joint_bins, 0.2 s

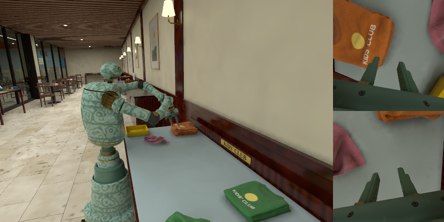R joints 68 12 -58 82 87 -124 6, 571 -65 168, 26 0 -97, 97 0 26, 39. L joints 109 25 -120 89 106 -69 -4, 571 138 166, 26 0 -97, -97 -1 -26, 39. Torso joints 333. Base. Camera 94 -1588 659, 25 94 -23, 96 -26 -3

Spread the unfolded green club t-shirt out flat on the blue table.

128 128 128 128 128 128 128 91 128 128 128 128 128 128 128 89 128 124 96 128
